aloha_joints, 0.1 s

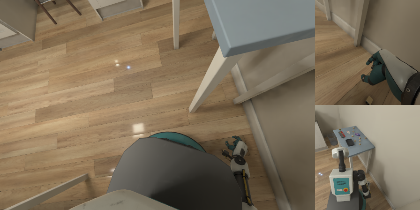R joints 1 15 75 87 7 -36, 331 -319 137, 33 22 -92, 80 -58 15, 22, tips 15 21 124, 15 72 126, 6 43 74, -10 40 66, -21 39 60. Torso joints 21. Base. Head 18 50. Camera 282 21 1016, 17 20 -96, 27 -95 -15
[0.020, 0.259, 1.303, 1.520, 0.114, -0.625, 0.23, 0.015, 0.021, 0.124, 0.015, 0.072, 0.126, 0.006, 0.043, 0.074, -0.010, 0.040, 0.066, -0.021, 0.039, 0.060, 0.021, 0.000, 0.000, 0.000, 0.315, 0.867]

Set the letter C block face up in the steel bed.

[0.050, 0.259, 1.245, 1.758, 0.204, -0.833, 0.23, 0.015, 0.020, 0.124, 0.015, 0.072, 0.126, 0.006, 0.043, 0.074, -0.010, 0.040, 0.066, -0.021, 0.039, 0.059, 0.021, 0.000, 0.000, 0.000, 0.315, 0.868]
